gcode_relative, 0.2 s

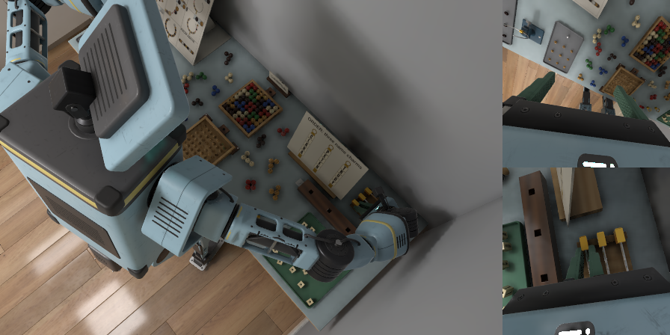R 355 -608 24, 16 53 -83, 96 -29 0, 11. L 382 193 292, 0 0 -100, 0 -100 0, 110. Base. Camera -74 -503 1310, 26 20 -94, 53 -85 -3

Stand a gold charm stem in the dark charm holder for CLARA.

T1 G91 G1 X-0.4 Y-0.3 Z-0.1 A0.0 B0.0 C0.0 S0.1
